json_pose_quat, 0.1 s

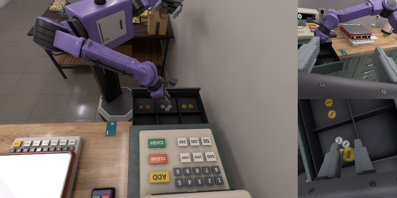R 645 -111 150, 39 36 -85, 63 -78 -4, 26. L 388 145 393, 28 -96 -7, -96 -28 3, 94. Camera 815 -472 709, -35 44 -83, 74 67 5
{"right": {"position": [0.645, -0.111, 0.150], "rotation": [0.109, -0.908, -0.315, -0.255], "gripper": 0.026}, "left": {"position": [0.388, 0.145, 0.393], "rotation": [0.416, 0.592, -0.430, 0.540], "gripper": 0.094}}

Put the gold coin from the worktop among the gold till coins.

{"right": {"position": [0.674, -0.043, 0.148], "rotation": [0.138, -0.865, -0.404, -0.263], "gripper": 0.025}, "left": {"position": [0.388, 0.146, 0.393], "rotation": [0.417, 0.591, -0.430, 0.540]}}
